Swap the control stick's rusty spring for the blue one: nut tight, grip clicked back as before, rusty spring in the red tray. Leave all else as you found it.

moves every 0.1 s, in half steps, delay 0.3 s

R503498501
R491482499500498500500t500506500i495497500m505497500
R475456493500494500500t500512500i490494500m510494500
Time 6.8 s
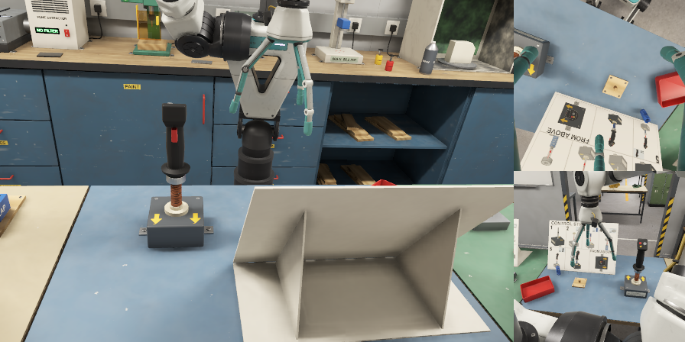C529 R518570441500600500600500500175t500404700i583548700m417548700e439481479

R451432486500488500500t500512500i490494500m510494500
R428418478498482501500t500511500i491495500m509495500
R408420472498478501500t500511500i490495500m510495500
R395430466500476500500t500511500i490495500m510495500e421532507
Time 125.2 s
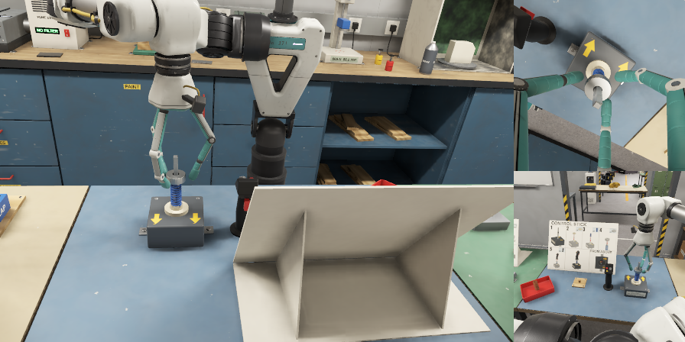C529 R469597416500600500402500482046t500469699i527515699m485521698e406528479

R501442502500562500500t500491500i508505500m504500499
R503416503500590500500
R505408503500606500500m500501500e512460505
R516418505500616500500e517458501
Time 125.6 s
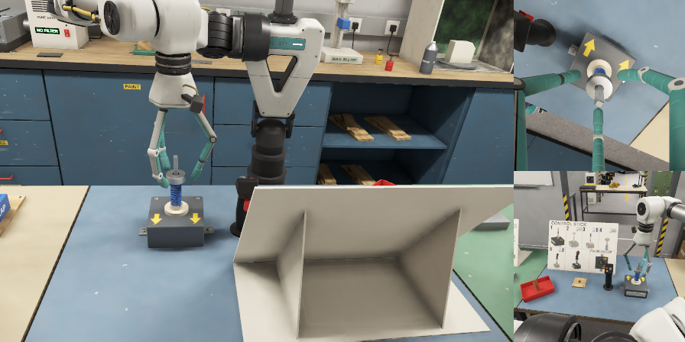C529 R469595417500600500400500492064t500462699i532518699m464519700e406528479

R531438507501618502500e524460495
R551466509501620502500e527470487
R566488511500620500500e532474482
R576502514500620500500e535478479
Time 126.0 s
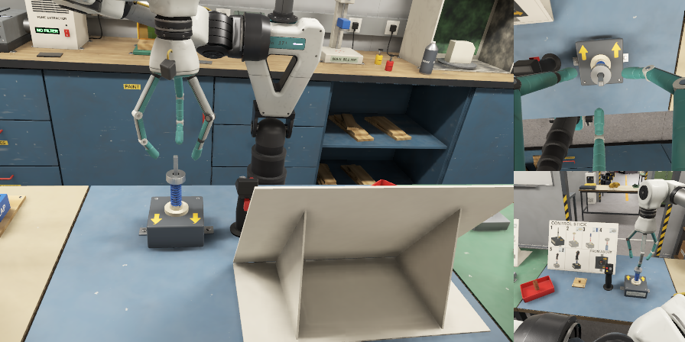C529 R470581417501600500414501552070t500459699i536521699m464521699e408521480

R578506516500618500500e536476481
R578506516500618500500e540476479
R578508514500618500500e540474481
R578508516500620500500
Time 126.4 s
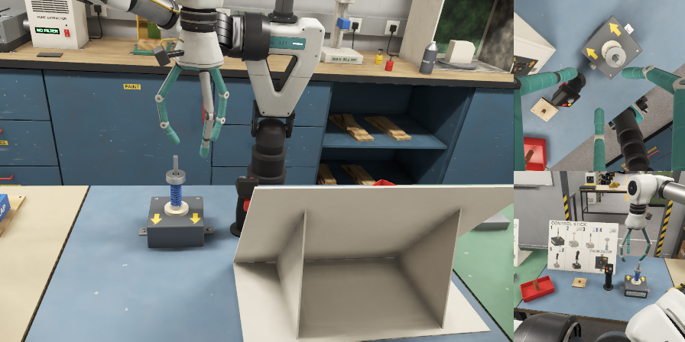C529 R481579418500600500469500595070t500459699i536521699m464521699e413515478

R578508516500618500500
R572506515500608500500
R560504513499592498500
R538502509499562498500
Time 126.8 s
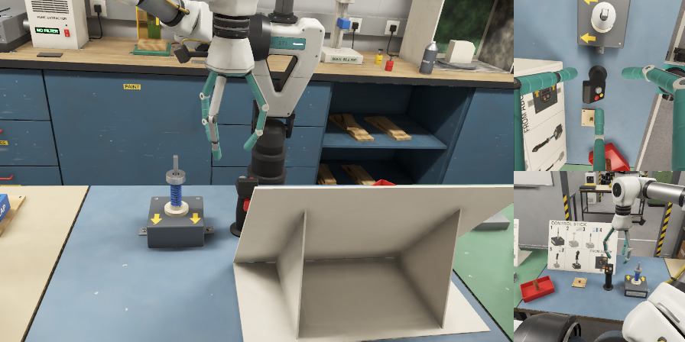C529 R494581420500600500538500593070t500459699i536521699m464521699e421510474

hold
R507500502500510500500
hold
R503498503
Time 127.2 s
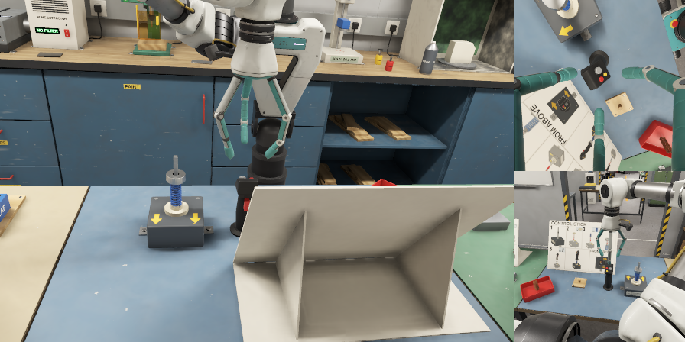C529 R503582422500600500576500565070t500459699i536521699m464521699e428506471

R501500504
R501522504
R501548504e496516493
R501574504
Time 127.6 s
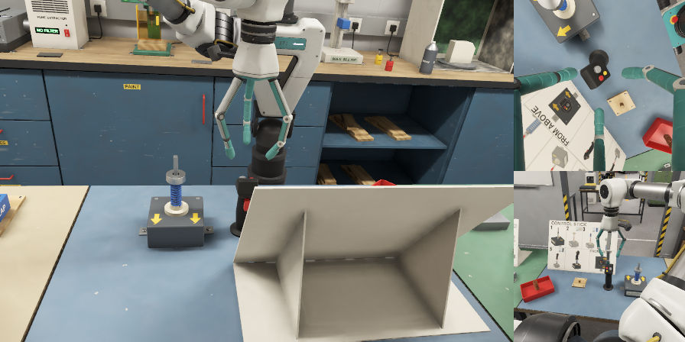C529 R503582422500600500579500561070t500459699i536521699m464521699e429506471

R501588504
R503596503
R503600501t500503500i498498500m503499500
R503592501t500505500i496497500m504498500
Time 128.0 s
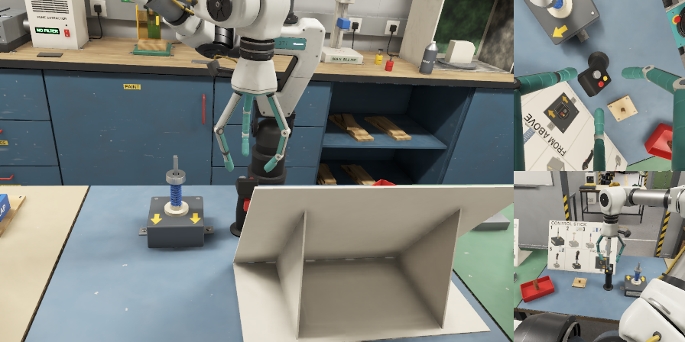C529 R503589422500600500579500561070t500459699i536521699m464521699e429508470

R501580504t500505500m504498500
R501564504t500505500i496498500m504497500e501522489
R501550504t500502500m503498500e501518491
R503530501t500509499i489494498m511494498
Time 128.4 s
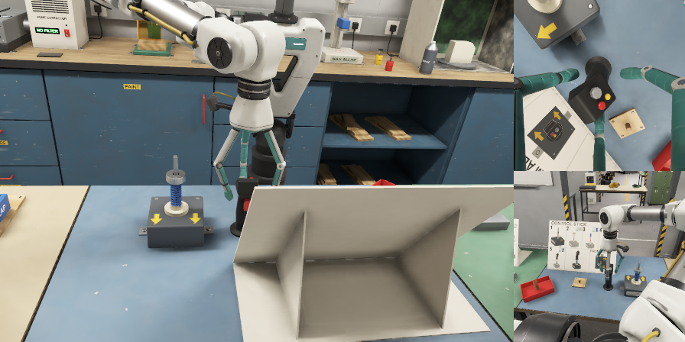C529 R503608422500600500579500561063t500463699i533519699m467519700e428515466

R503514501t500502500i498499500m502499500
Rt500499500
Rt500501501i500500501m500500501
Rt500509500i493496500m507496500
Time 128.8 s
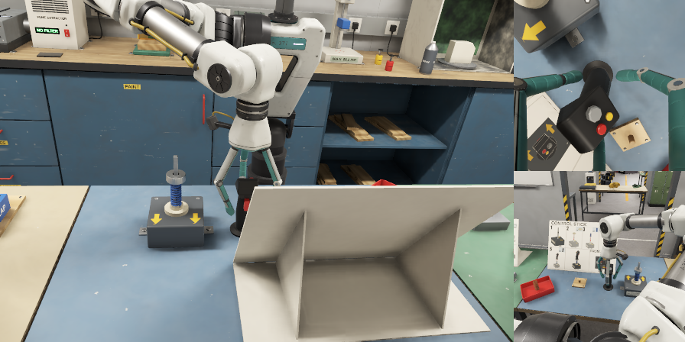C529 R503616422500600500579500562053t500467699i529517699m471516699e429518464

Rt500512500i490494500m510494500
Rt500511500i490494500m510494500
Rt500504498i495497498m505497498
Rt500511495i487492494m515491494
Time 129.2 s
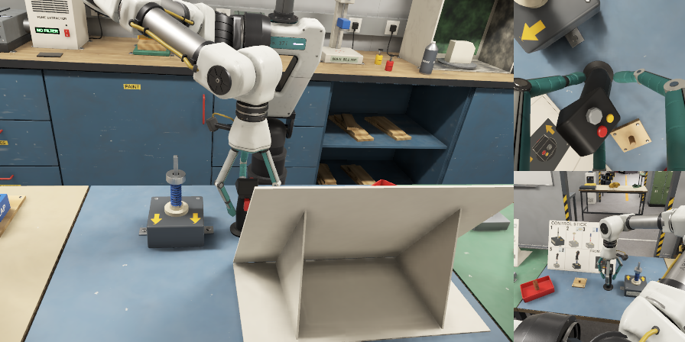C529 R503617422500600500579500562040t500474700i523513699m477513699e429519464

Rt500517494i480489492m521487491
Rt500513496i485492495m517489494
hold
hold
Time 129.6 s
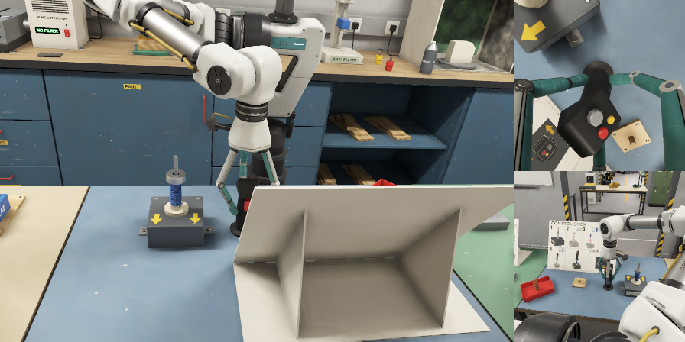C529 R503617422500600500579500562033t500477699i519511699m480512699e429519464

R503472503
R501448504
R501418502
R499402503
R498388501t500514496i483491494m519486492
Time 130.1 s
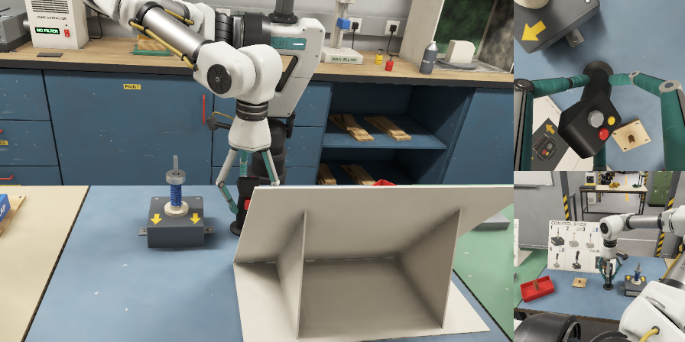C529 R503615422500600500579500562031t500478698i519511698m480512699e429518464

R496378501t500516495i480490493m521485491
R494372502t500518495i478488492m524483490e498456526
R492370502e500454527
R481374500
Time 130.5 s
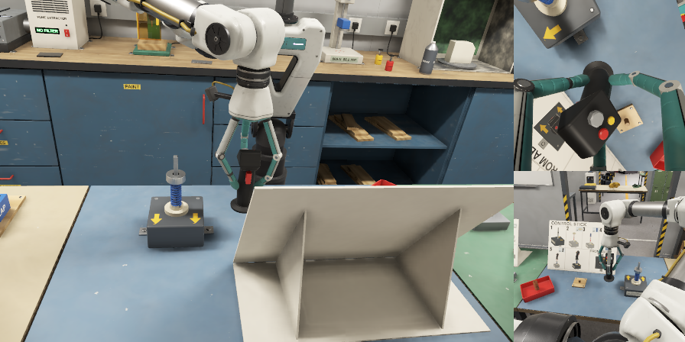C529 R503599422500600500579500562031t500478698i518511698m480512699e428513468

R465382496t500518494i479489492
R435404493
R410428488
R391456488
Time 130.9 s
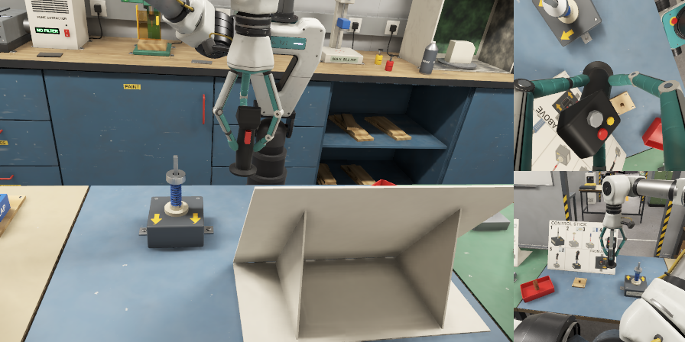C529 R500577422500600500579500562031t500478698i518510698m480512699e427505473

R385478486e440520537
R391494488501498502500e446520536
R409502491
R439510494
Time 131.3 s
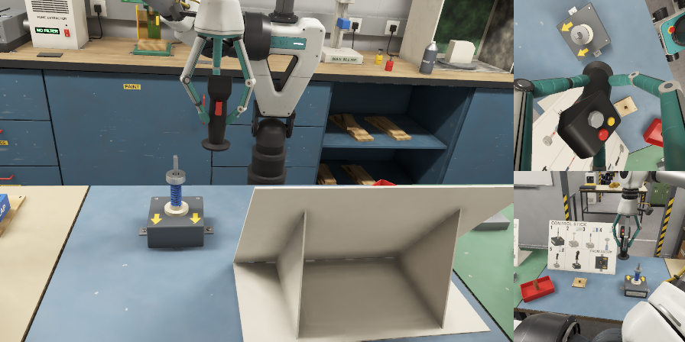C529 R487566420501600500579500562031t500478698i517511698m480512699e420504479

R468520497
R487518500
hold
hold
